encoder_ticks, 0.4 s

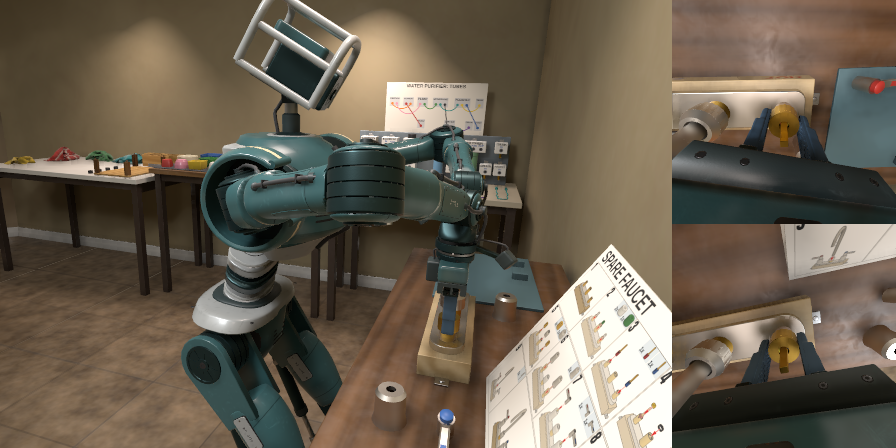R joints 109 39 -111 117 99 -75 73, 388 -133 87, 0 0 -100, 2 -100 0, 36. L joints 105 28 -105 112 99 -78 -113, 390 70 90, 0 1 -100, 25 97 1, 37. Torso joints 358. Base. Camera 410 -904 458, -28 92 -26, 95 30 3
3287,2489,782,3382,3176,1191,2881,36,3238,2362,851,3317,3175,1158,760,37,358,0,0,2048

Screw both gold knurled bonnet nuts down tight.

3302,2479,763,3382,3179,1202,3179,0,3219,2364,870,3318,3161,1140,472,0,359,0,0,2048
